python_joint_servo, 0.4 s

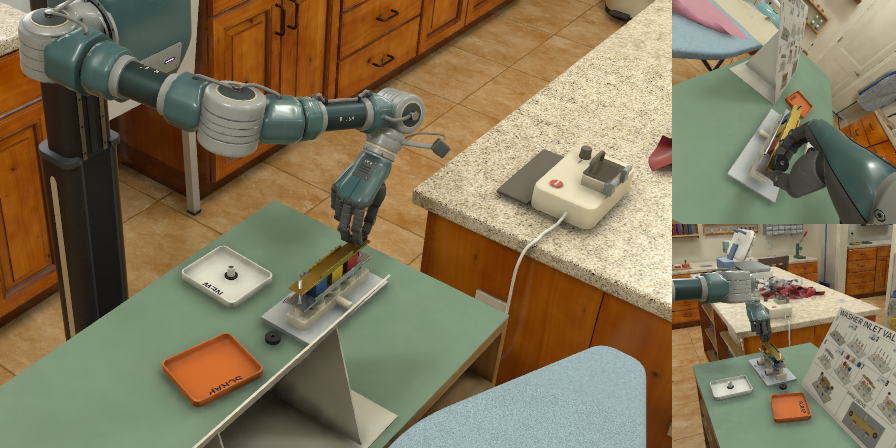R joints 85 -7 -101 62 75 -116 157, 540 72 959, 0 -4 -100, 2 -100 4, 20, tips 15 30 125, 24 65 125, 7 65 125, -10 41 66, -21 39 60. Torso joints 746. Base. Camera 1312 -1154 2045, -45 67 -59, 81 59 5
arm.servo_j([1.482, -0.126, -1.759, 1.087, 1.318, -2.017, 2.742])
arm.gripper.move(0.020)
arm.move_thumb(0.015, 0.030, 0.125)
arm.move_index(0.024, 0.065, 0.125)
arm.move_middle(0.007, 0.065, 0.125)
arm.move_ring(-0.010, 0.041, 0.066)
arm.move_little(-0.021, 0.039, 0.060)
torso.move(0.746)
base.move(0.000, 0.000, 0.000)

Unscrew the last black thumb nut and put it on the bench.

arm.servo_j([1.495, -0.089, -1.775, 1.194, 1.259, -1.979, 2.650])
arm.gripper.move(0.004)
arm.move_thumb(0.016, 0.039, 0.122)
arm.move_index(0.023, 0.059, 0.124)
arm.move_middle(0.006, 0.060, 0.124)
arm.move_ring(-0.010, 0.041, 0.061)
arm.move_little(-0.020, 0.039, 0.056)
